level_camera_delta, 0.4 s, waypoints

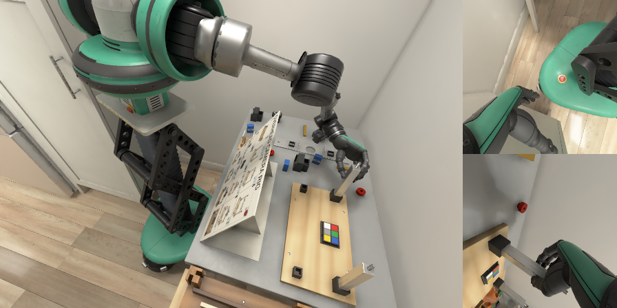R 403 538 430, -27 29 -92, 96 16 -23, 19, tips 15 29 124, 21 64 126, 5 62 125, -13 59 122, -28 58 109. L -417 967 857, -46 76 -45, -65 -64 -41, 96, tips 15 12 123, 21 -106 124, 4 -106 125, -13 -107 122, -28 -104 102. Base. Camera 1484, 2 72 70, 100 -3 0

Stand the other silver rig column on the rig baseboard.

R500506500500500500485t502524492i500484495m500496499r500497499l500500500 L500500500t500500500i500500500m500500500 B500500500
